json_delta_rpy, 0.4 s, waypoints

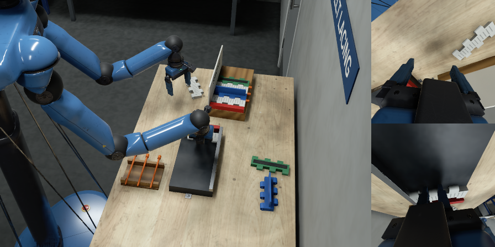R 620 -161 902, 21 38 -90, -88 48 0, 24. L 617 124 971, 8 -3 -100, 92 39 6, 94. Base. Camera 154 -1305 2150, 24 69 -68, 94 -33 -1

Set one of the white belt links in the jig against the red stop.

{"right": {"position": {"x": 2.5, "y": 3.4, "z": -0.4}, "grip": 0.38}, "left": {"position": {"x": 0.3, "y": 0.0, "z": -0.3}}}
